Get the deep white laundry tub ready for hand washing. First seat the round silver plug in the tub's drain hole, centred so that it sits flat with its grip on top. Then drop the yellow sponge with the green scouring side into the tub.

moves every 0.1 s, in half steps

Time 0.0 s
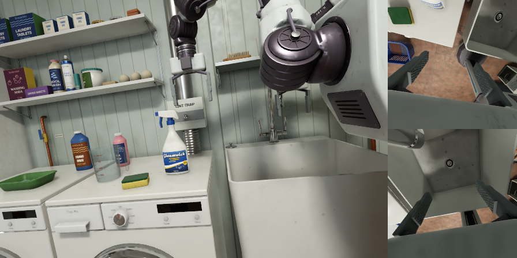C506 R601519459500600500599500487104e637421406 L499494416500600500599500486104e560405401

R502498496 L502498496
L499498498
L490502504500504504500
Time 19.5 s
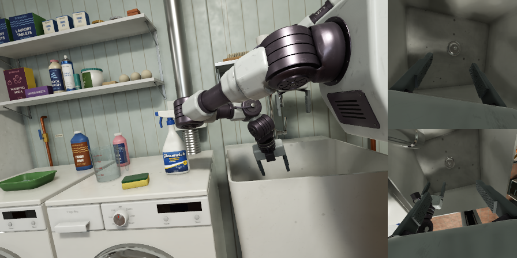C506 R601519459500600500599500487104e637421406 L572573451531588536592482467085e492500419

L424416460494520499500
L419420461494520499500
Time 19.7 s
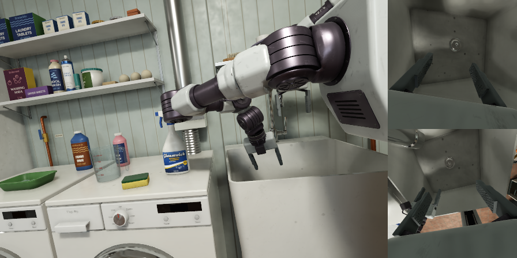C506 R601519459500600500599500487104e637421406 L565565448533589532590480461085e483494413

L415426458494520499500
L411428459496520500500
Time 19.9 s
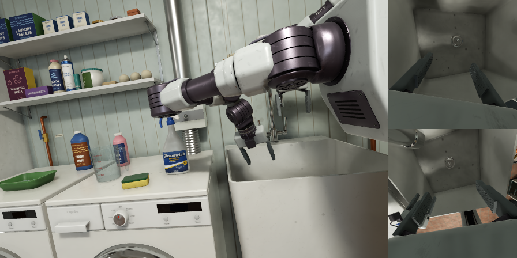C506 R601519459500600500599500487104e637421406 L559559445535589530588480457085e475488403

L408434458496520500500
L405436460497520502500
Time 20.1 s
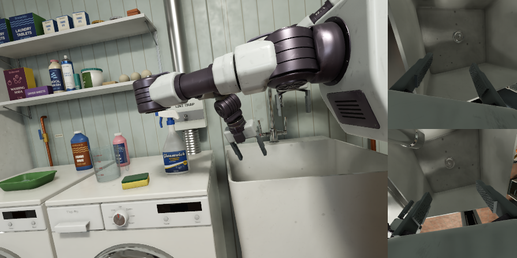C506 R601519459500600500599500487104e637421406 L548551440537589525584479450085e469484393

L400442460497522502500
L398446460497522502500
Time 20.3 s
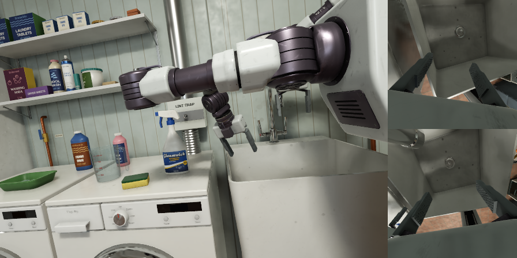C506 R601519459500600500599500487104e637421406 L538546436538590522580480444085e465481383

L395452459498522504500
L391458461499522506500
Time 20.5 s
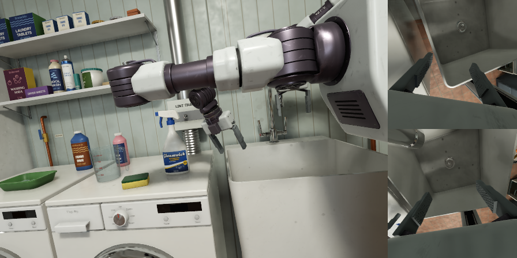C506 R601519459500600500599500487104e637421406 L528541433539590519576480439085e463479373

L393464463499522506500
L407474471499518506500
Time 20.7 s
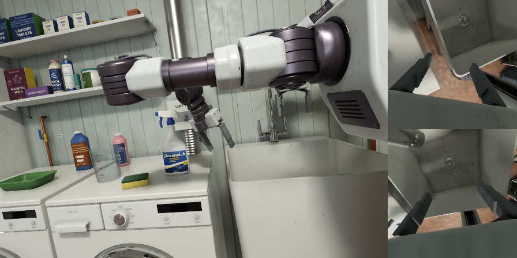C506 R601519459500600500599500487104e637421406 L520538430538591517573481434085e461478366

L423482477499516506500
L433486483500514507500e502476480
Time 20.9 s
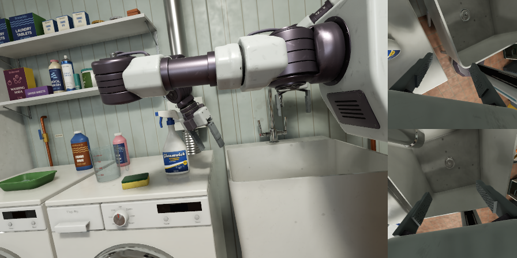C506 R601519459500600500599500487104e637421406 L509536427538592514568482429085e461477363

L427488481500514507500e502458477
L405490476499518510500e503442475
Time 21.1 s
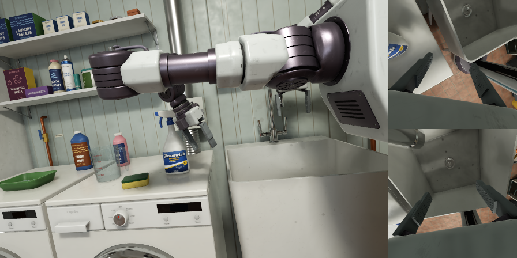C506 R601519459500600500599500487104e637421406 L502535426536592512565484426085e461473360

L388492478500524512500e506442487
L378498481502526515500e509442499
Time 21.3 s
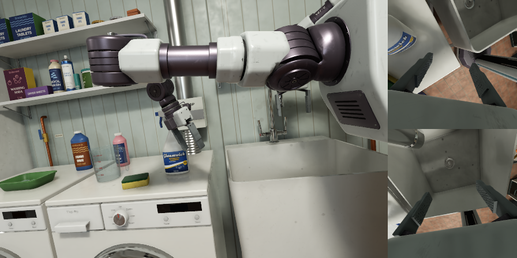C506 R601519459500600500599500487104e637421406 L494534424535593510562485423085e462467358

L377508487502526518500e512442512
L375516492501528521500e515442524
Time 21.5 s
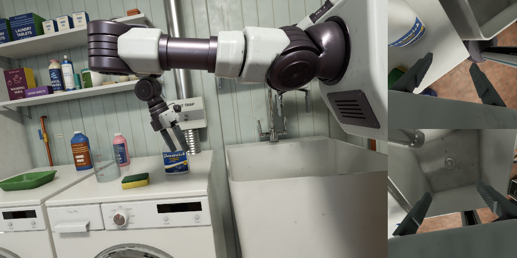C506 R601519459500600500599500487104e637421406 L479535422530595507553489416085e463461358

L376522501503530524500e518442541
L380526511502530527500e521446553
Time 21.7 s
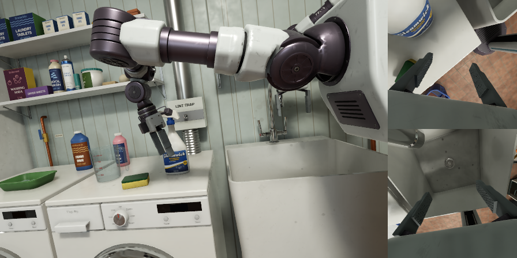C506 R601519459500600500599500487104e637421406 L467537423524597505545493411085e464455361

L388530520503530528500e521460565
L396536529503530531500e516484568
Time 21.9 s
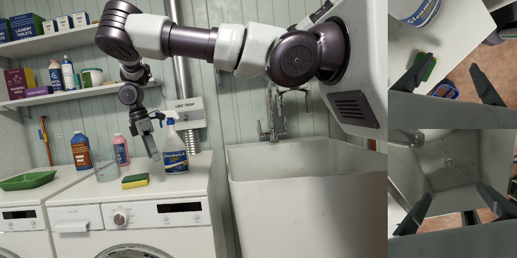C506 R601519459500600500599500487104e637421406 L458539424518598504538497408085e467451367

L407538536503528531500e512504565
L419540540503526531500
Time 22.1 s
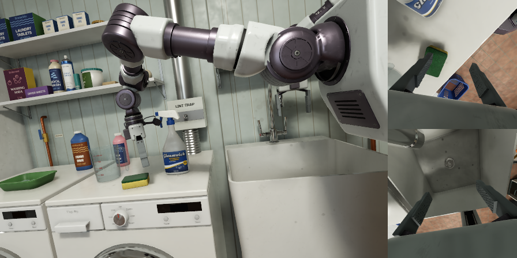C506 R601519459500600500599500487104e637421406 L446543428506600503526501404085e468450374

L434538538503522528500
L450532533503518524500
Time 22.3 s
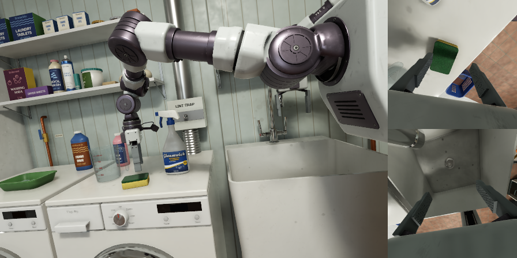C506 R601519459500600500599500487104e637421406 L440547433497600503518504402085e469452379

L467522523502512518500
L483510511
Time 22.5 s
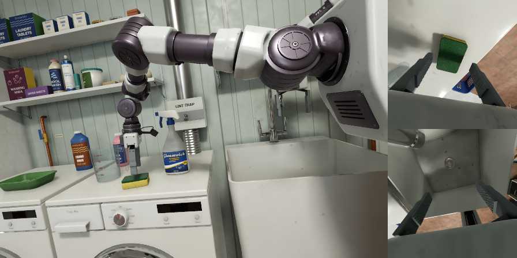C506 R601519459500600500599500487104e637421406 L436550436491600504513505401085e470453382

L496502500
hold
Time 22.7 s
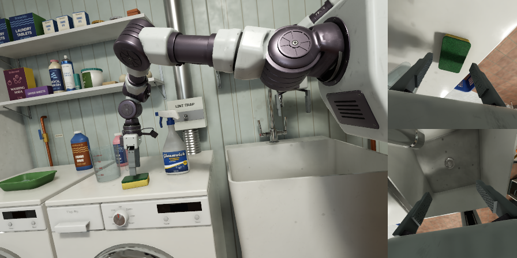C506 R601519459500600500599500487104e637421406 L435551436490599504512505401085e470453383

hold
hold
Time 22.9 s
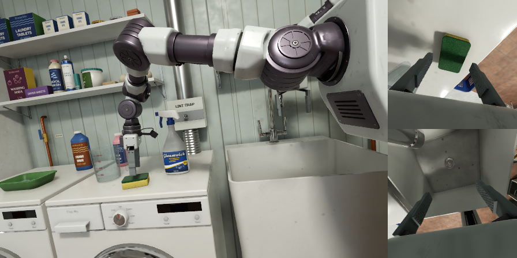C506 R601519459500600500599500487104e637421406 L435551436490599504512505401085e470453383

hold
L504498495
L503496493
